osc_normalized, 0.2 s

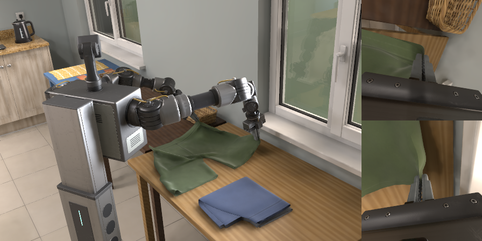R 620 -512 858, 18 -10 -98, 87 -45 21, 4. L 688 -125 872, 53 -28 -80, 71 -38 60, 3. Base. Camera -1107 -1103 1836, 77 47 -43, 48 -87 -8

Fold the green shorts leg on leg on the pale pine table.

[-0.060, 0.022, 0.154, 0.000, 0.000, 0.000, 1.00, -0.029, 0.021, 0.043, 0.007, 0.032, 0.000, 1.00, 0.000, 0.000, 0.000]
